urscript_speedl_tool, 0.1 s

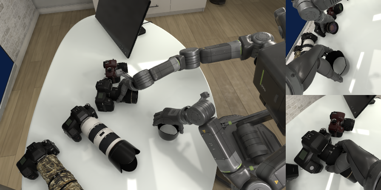R -157 761 579, -55 79 -27, -12 24 96, 73, tips 18 8 125, 19 98 125, 1 95 125, -14 88 122, -28 104 102. L 80 738 396, -4 100 -5, 84 0 -55, 96, tips 15 11 123, 21 -106 124, 4 -100 126, -12 -96 123, -28 -98 105. Camera 1564, -4 79 61, 100 5 0

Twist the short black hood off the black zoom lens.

speedl(in_tool([0.000, -0.004, 0.001, 0.00, 0.00, 0.00]), a=5) # right
rq_move(59) # right
set_thumb([0.000, 0.000, 0.000]) # right
set_index([-0.002, 0.024, 0.001]) # right
set_middle([-0.002, 0.011, 0.001]) # right
set_ring([-0.002, 0.019, 0.000]) # right
set_little([0.000, 0.000, 0.000]) # right
speedl(in_tool([-0.002, 0.005, 0.018, 0.00, 0.00, 0.00]), a=5) # left
rq_move(30) # left
set_thumb([-0.010, 0.261, 0.031]) # left
set_index([0.021, -0.141, -0.011]) # left
set_middle([-0.015, -0.091, 0.004]) # left
set_ring([-0.009, -0.019, -0.003]) # left
set_little([0.000, 0.000, 0.000]) # left
